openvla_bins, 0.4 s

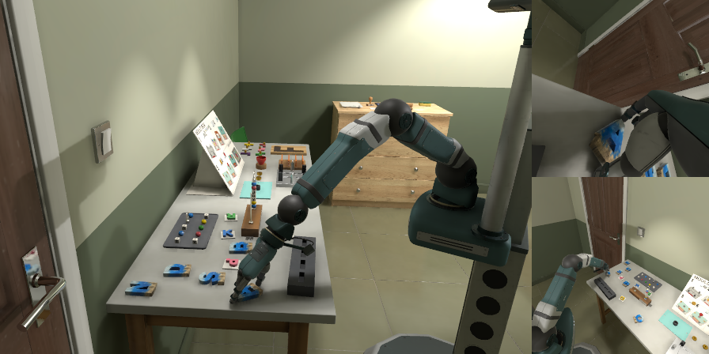R -48 287 1007, -24 82 52, -67 25 -70, 53, tips 13 0 124, 14 93 126, 6 44 66. Base. Camera 635, 2 -94 -35

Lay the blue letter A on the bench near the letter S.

129 119 125 128 128 128 149 129 127 128 128 127 128 128 128 131 128 128 128
